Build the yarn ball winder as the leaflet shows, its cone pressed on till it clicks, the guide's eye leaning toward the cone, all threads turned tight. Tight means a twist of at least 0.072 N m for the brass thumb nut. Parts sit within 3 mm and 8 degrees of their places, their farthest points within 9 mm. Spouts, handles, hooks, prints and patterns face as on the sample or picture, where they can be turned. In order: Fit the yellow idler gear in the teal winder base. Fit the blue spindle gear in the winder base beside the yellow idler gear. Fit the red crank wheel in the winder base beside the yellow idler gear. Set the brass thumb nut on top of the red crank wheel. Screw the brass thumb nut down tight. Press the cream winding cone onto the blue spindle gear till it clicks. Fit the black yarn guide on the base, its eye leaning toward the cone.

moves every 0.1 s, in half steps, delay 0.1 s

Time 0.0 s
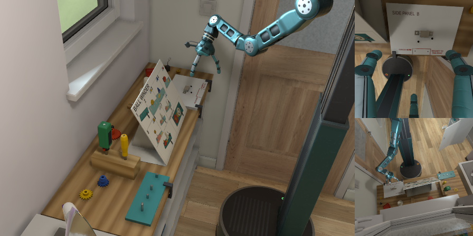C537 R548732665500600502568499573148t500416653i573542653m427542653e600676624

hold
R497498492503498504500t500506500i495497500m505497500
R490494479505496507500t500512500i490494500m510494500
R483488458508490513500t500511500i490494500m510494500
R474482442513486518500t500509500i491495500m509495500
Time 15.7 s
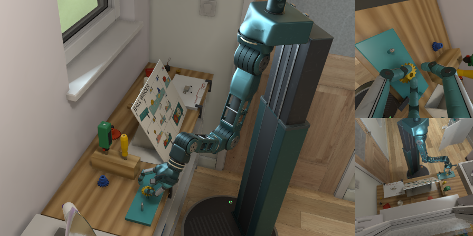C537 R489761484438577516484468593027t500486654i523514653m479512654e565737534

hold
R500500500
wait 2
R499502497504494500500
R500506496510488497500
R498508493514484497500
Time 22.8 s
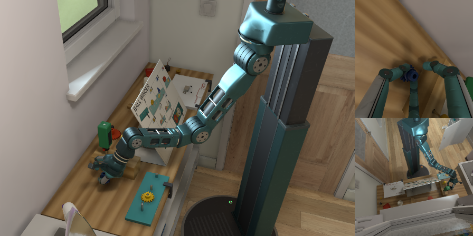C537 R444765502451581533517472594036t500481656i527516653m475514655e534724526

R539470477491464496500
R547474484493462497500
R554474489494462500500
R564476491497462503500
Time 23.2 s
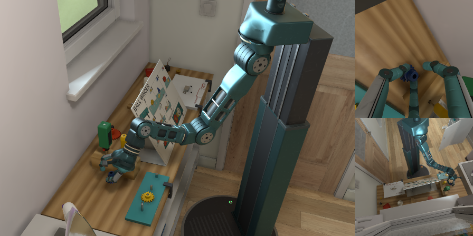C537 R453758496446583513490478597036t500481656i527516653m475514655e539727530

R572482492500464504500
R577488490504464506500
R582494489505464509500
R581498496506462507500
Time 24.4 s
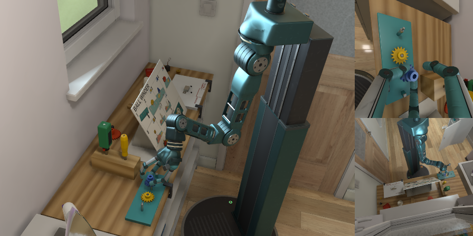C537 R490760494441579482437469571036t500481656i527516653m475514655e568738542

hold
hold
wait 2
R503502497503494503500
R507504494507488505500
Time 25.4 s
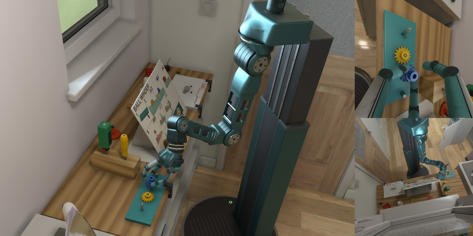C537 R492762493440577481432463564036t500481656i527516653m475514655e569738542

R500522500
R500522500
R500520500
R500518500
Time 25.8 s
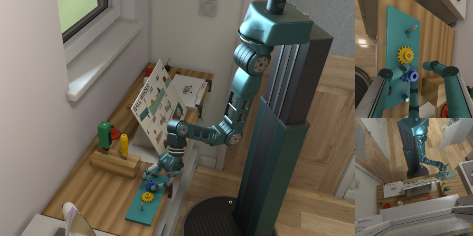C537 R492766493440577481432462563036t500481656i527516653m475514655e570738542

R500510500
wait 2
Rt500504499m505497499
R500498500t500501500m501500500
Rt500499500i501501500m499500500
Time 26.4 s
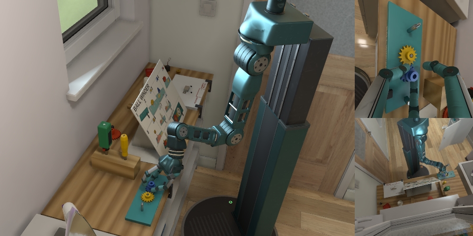C537 R492768493440577481432462563036t500481656i527516653m475515655e571738543

R500494500t500498499i502501500m499501499
R500480500t500498499i503502500m498501499
R499464502t500497499i503502500m498501499
R498456506501506503500t500491498i507504500m496503499
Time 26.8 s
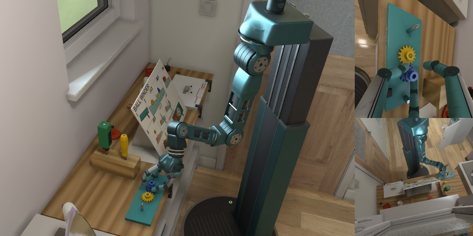C537 R492766493440577481432462563040t500479656i529517653m473516655e570738542

R497454507502516505500t500485498i511506500m493504499
R497464512502526507500t500484498i513507500m492505499
R498476516501532509500t500490499i508505500m495503499
R500484517502536512500t500496499i503502500m499500499
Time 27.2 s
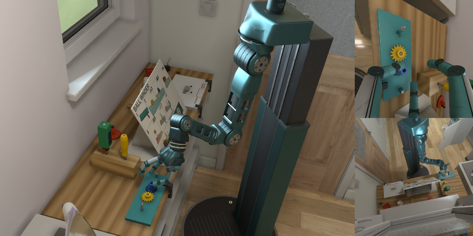C537 R491757495436576489440460569062t500465654i538522653m467519654e569738541

R499486519502538512500i499499500m502499499
R498490521502536512500i497498499
R498492521501536513500i496498500
R498494521503536514500i496498500
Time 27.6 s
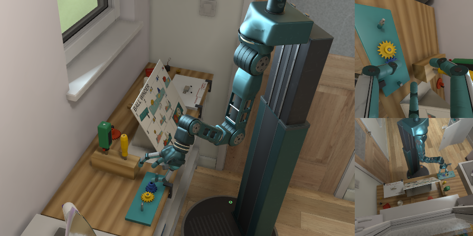C537 R491754500429570508464455582067t500461653i541524653m466519653e572738542

R498494523504536512500i496498500
R497496525504536512500t500501500i496498500
R498498523504536512500i496498500
R498498523506536513500i497498500
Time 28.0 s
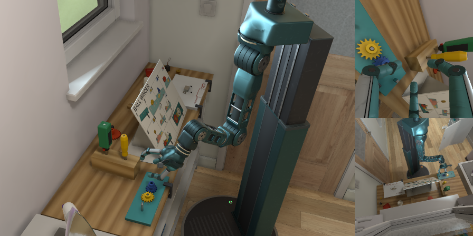C537 R490753505428564527489451587063t500461653i537521652m467519653e574739543

R498496523506536513500
R496496522504536512500
R496498522503536514500
R496498522505536515500
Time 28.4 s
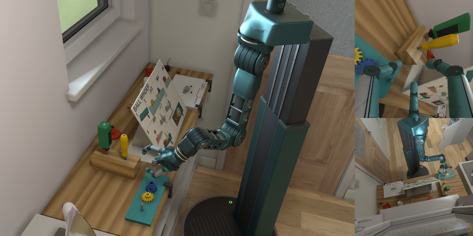C537 R490752511433555550520448583060t500462653i534519652m467519653e573738541

R498498521505534515500
R499498519503534514500
R497498518503534514500
R497498518504536517500
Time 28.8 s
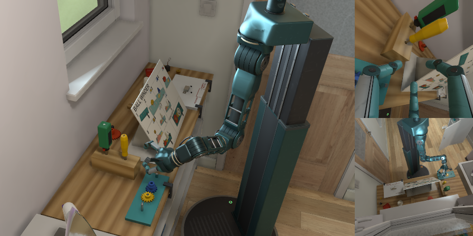C537 R489751516444546568547450573060t500462653i534519652m467519653e570738537

R498498516504536517500
R497498514505534515500
R497498514503534514500
R498498516502534516500
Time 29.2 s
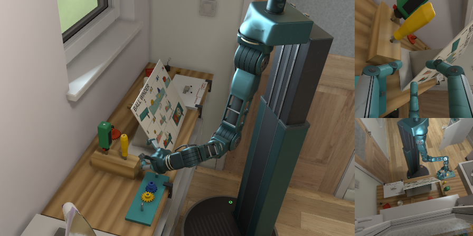C537 R489751520457539581568454558060t500462653i534519652m467519653e566737532

R496500516504534517500
R497502514505534515500
R497502512504530512500
R499500508503524510500
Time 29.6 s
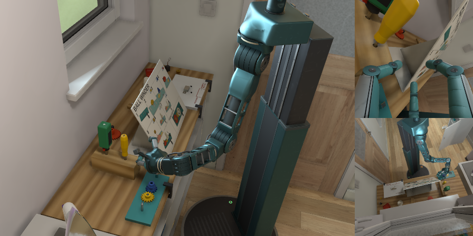C537 R489750524475532591585462537060t500462653i534519652m467519653e560734526

R498500506502516507500
hold
hold
R500500500500500500500
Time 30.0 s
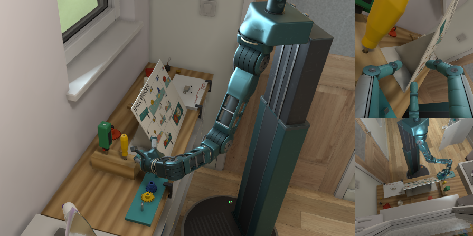C537 R489750525488530595592467522060t500462653i534519652m467519653e557733523

hold
R500500500
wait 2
R506502517
R511502537
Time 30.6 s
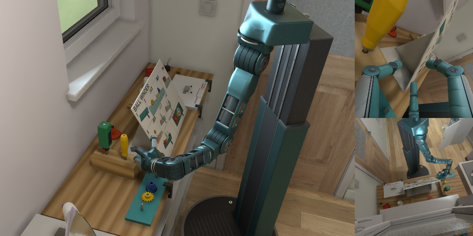C537 R489750526488530595592468522060t500462653i534519652m467519653e557733523

R515504549
R515504553
R517504554
R517504550
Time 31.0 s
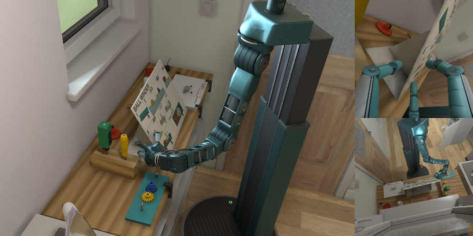C537 R492751536488530595592467522060t500462653i534519652m467519653e562736530

R522504532
R527502513503500499500
R533500498503498499500
R537498493501494498500
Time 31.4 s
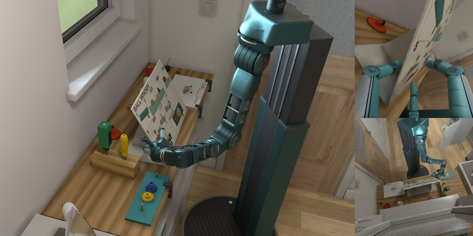C537 R497752542488529595592467522060t500462653i534519652m467519653e567737536

R542498491501492498500
R546498492501490496500
R545498494500490496500
R545500494500490496500
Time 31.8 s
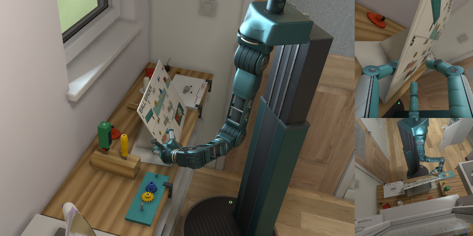C537 R505751540482529594590465527060t500462653i534519652m467519653e573738541

R545500494501490496500
R545498496501490496500
R544498498501490496500
R546500499501490496500t500500499
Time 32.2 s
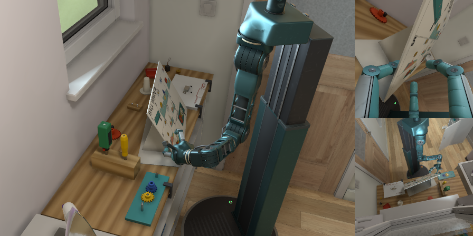C537 R516751539475529592586462535060t500462653i534519652m467519653e579739547

R545500501501490496500
R543498500501492496500
R539498500501492498500
R530500501501494498500
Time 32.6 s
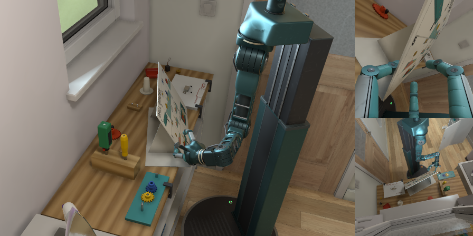C537 R525751539469529590582460541061t500461652i534519652m467519653e581738554

R506500496t500501500
R483498489501500498500
R478494468
R488490448
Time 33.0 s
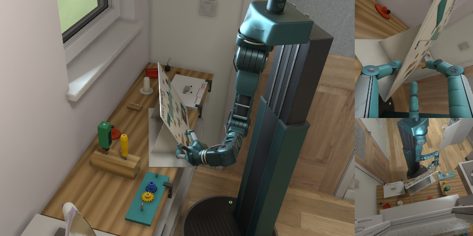C537 R526751538467529590581459543060t500462652i534519652m467519653e581738555

R496488440
R497488441
R498490450
R498492463
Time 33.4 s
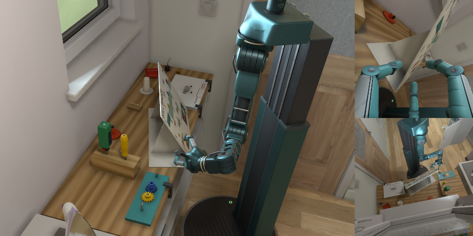C537 R524748525467529590580459543060t500462652i534519652m467519653e577739543

R499496480
hold
hold
hold
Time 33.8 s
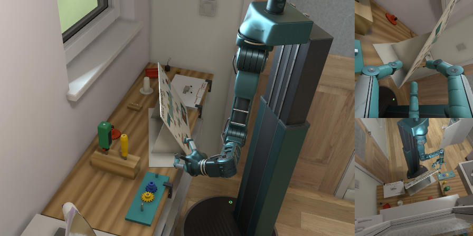C537 R524748521467529590580459543060t500462652i534519652m467519653e576738538

hold
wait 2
R493484502494500500500t500504501i495497500m505497500
R487466506485498500500t500510501i490494500m510494500
R480446507477498504500t500502500i497498499m504498499
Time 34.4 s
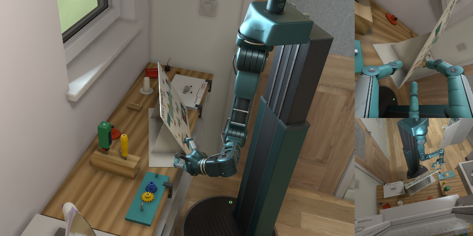C537 R524746521467531589580460544059t500463652i533519652m467519653e576738538

R478434506472500506500t500508498i490494497m510494497
R479436505471502514500t500504500i497499500m503498500
R482444502473502519500t500504499i496498499m504498499
R484454498474504522500t500508498i491495497m509495497
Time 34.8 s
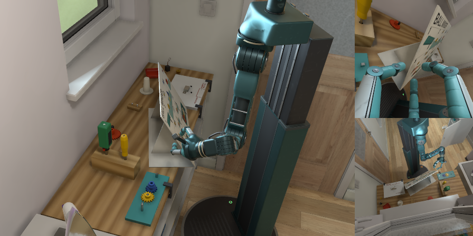C537 R519734522464546581582474551038t500471652i523514651m477513651e574738536

R485460494475504525500t500501500i501500500m500500501
R483458493476502527500t500505499i495497499m505497499
R481456493476500527500t500496502i505503503m496502503
R477450499480502529500t500498501i503502502m497502501
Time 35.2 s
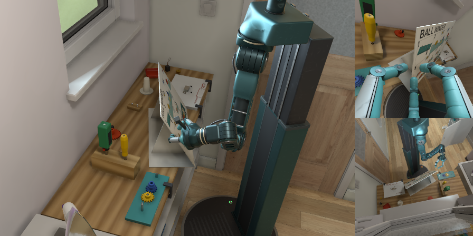C537 R515725521457554572586499552031t500475651i521512650m480512651e573738534

R473444504484504530500t500497501
R479442511491508533500
R488440515498512533500
R506440513501514530500
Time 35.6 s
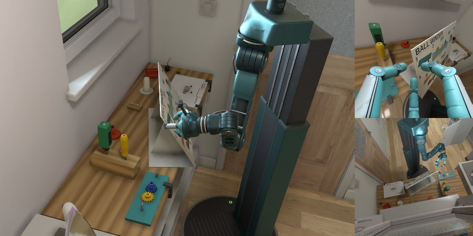C537 R510713522447552567585525547037t500473652i523513652m477513652e572737531

R519444507502514527500
R523458502503512520500
R519472501503508514500
R511486500
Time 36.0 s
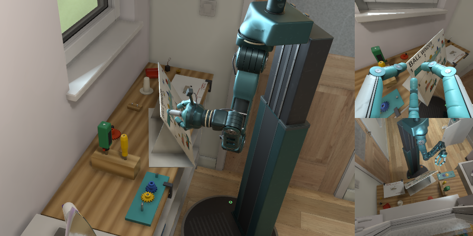C537 R513701524445541572582541540037t500473652i523514652m477513652e572736528

R504496500501502503500
hold
hold
hold
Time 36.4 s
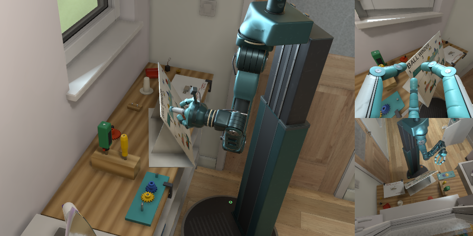C537 R514699524445539574582543538037t500473652i523514652m477513652e572736527

R500508500e498508499
R500520500e498520499
R499534502e498534499
R500546500e501542503
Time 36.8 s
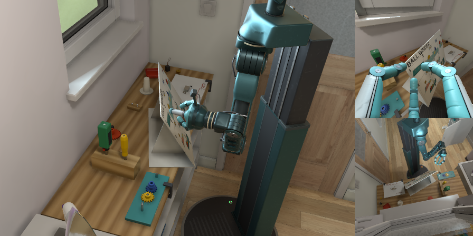C537 R514702524445539574582543538037t500473652i523514652m477513652e572738527

R500554500e503546510
R500550500e502544505
R500544500e500542500
R500540500e499542497
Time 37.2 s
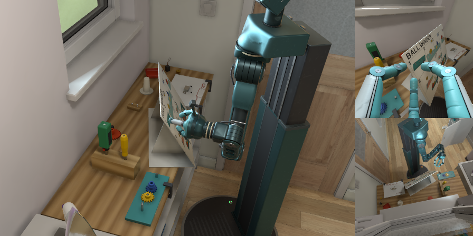C537 R514713524445538574582543538037t500473652i523514652m477513652e573748529

R500542500e500542500
R500542500e499542497
R500542500e499542497
R500542500e499542497
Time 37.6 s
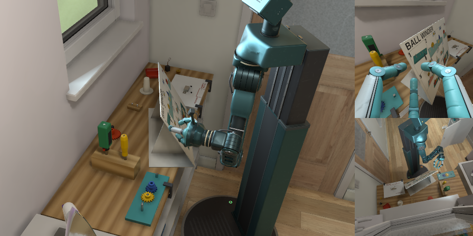C537 R514722524445539574582543538037t500473652i523514652m477513652e573757529

R500540500e499542497
R500534500e497540492
R500522500e496530488
hold
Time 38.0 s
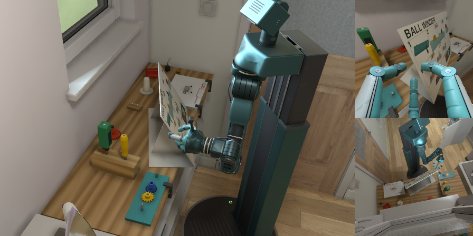C537 R514731524445539574582543538037t500473652i523514652m477513652e573766528

hold
hold
hold
hold
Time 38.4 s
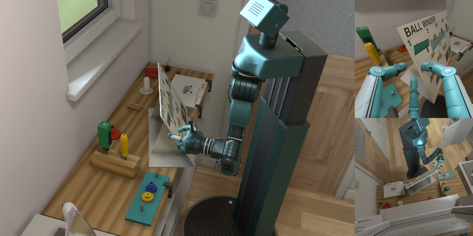C537 R514731524445539574582543538037t500473652i523514652m477513652e572768527

B500500503
B500500510
B500500521
B500500531
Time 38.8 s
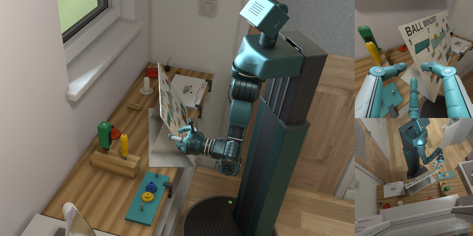C537 R515731522444539573581543540037t500473652i523514652m477513652e573768527

B500500539
B500500547
B500500555
R501500498 B500500562
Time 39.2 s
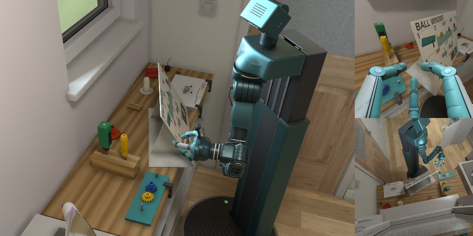C537 R519731512435539565575543550037t500473652i523514652m477513652e576768524

B500500567
B500500572
B500500577
B500500579
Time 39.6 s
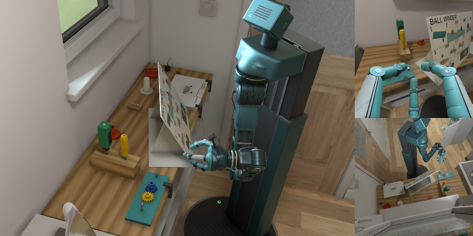C537 R529731496423539550563543564037t500473652i523514652m477513652e582768520

B500500581
B499500581
B499500581
B500500580
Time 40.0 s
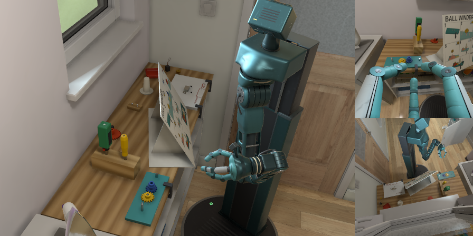C537 R545731482413539530546543578037t500473652i523514652m477513652e590768517

B500500577
B500500573
B500500569
B500500562
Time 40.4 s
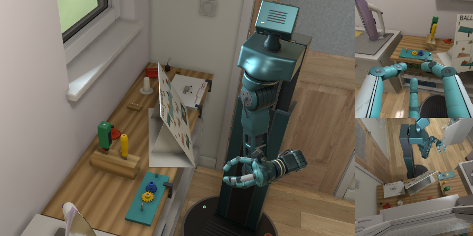C537 R562731471408539510527543586037t500473652i523514652m477513652e598768516

B500500555
B500500548
R498500501 B500500540
B500500530
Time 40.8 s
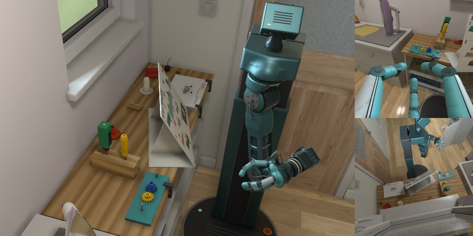C537 R575731467408539495513543589037t500473652i523514652m477513652e604768517

B500500521
B500500511
R498500500 B502500503
B509500500
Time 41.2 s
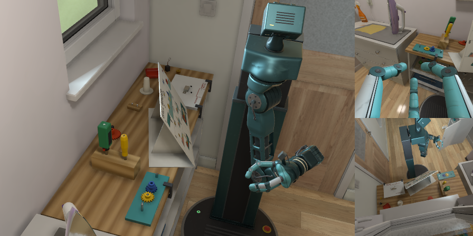C537 R580731466408539490508543590037t500473652i523514652m477513652e606768517

B521500499
B533500499
B544500498
B552500498
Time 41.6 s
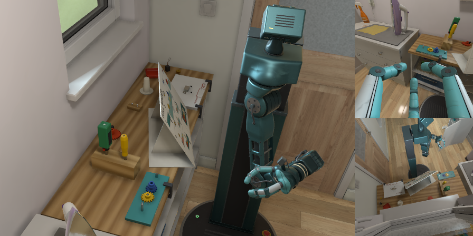C537 R577731456408538490508543590037t500473652i523514652m477513652e604768510

B559500498
B563500499
B566500499
B566500499
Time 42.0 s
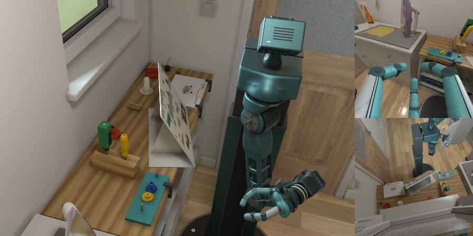C537 R571731434408539490508543590037t500473652i523514652m477513652e597768486

B563500499
B559500499
B552500500
B544500500
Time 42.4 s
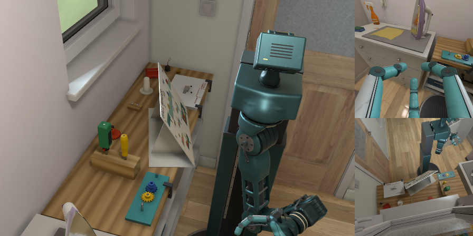C537 R562731404408539490509543590037t500473652i523514652m477513652e590768459

B534500500
B523500500
B511500500
B502500497
